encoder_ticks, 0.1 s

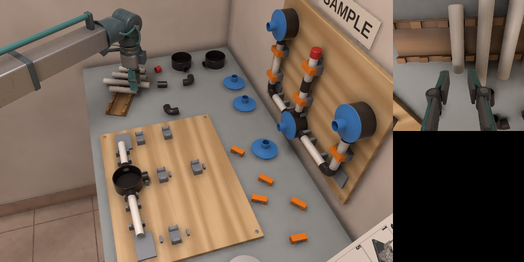R joints -36 87 205 211 0 -87 60, 755 517 910, 0 0 -100, 41 91 0, 28. Torso joints 696. Base. Camera 682 -455 1662, 20 66 -72, 96 -28 1
1635,3035,205,211,2046,1059,2733,28,696,0,0,2048

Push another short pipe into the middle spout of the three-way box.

1637,3024,205,210,2049,1074,2731,28,696,0,0,2048
